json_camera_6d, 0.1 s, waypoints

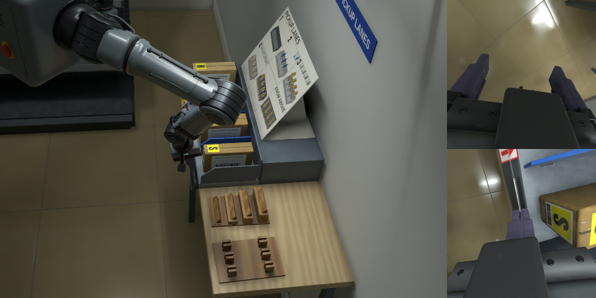R -107 49 1837, 16 50 85, 97 -23 -5, 0. L -464 -458 2165, -7 70 71, 78 48 -40, 94. Base. Camera 1397, 7 -70 -71
{"right": {"position": [-0.107, 0.049, 1.837], "rotation": [-0.175, -0.834, 0.523, 0.972, -0.232, -0.046], "gripper": 0.000}, "left": {"position": [-0.464, -0.458, 2.165], "rotation": [0.623, -0.525, 0.580, 0.780, 0.480, -0.402], "gripper": 0.094}, "base": [0.000, 0.000, 0.000]}

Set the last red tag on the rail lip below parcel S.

{"right": {"position": [-0.097, 0.055, 1.843], "rotation": [-0.186, -0.827, 0.530, 0.959, -0.270, -0.083], "gripper": 0.000}, "left": {"position": [-0.464, -0.458, 2.165], "rotation": [0.623, -0.525, 0.580, 0.780, 0.480, -0.402], "gripper": 0.094}, "base": [0.000, 0.000, 0.000]}
